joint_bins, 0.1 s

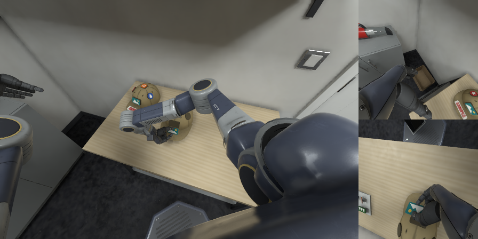R joints 9 71 -106 66 66 -101 -44, 456 -177 88, 14 -93 -34, -30 29 -91, 9, tips 15 31 125, 15 65 125, 6 44 68, -10 41 61, -22 40 56. L joints 5 88 55 22 -33 -76 26, 759 270 315, 7 -64 -77, -79 -51 35, 96, tips 15 12 123, 21 -106 124, 4 -106 125, -13 -107 122, -28 -104 102. Torso joints 643. Base. Head -28 53. Camera 101 -34 696, 53 -28 -80, -47 -88 0

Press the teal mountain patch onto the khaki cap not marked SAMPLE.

124 127 127 120 126 131 126 0 128 128 128 128 128 128 128 128 128 128 128 128 128 128 128 128 128 128 128 128 128 128 255 128 128 128 128 128 128 128 128 128 128 128 128 128 128 128 128 128 128 128 128 128
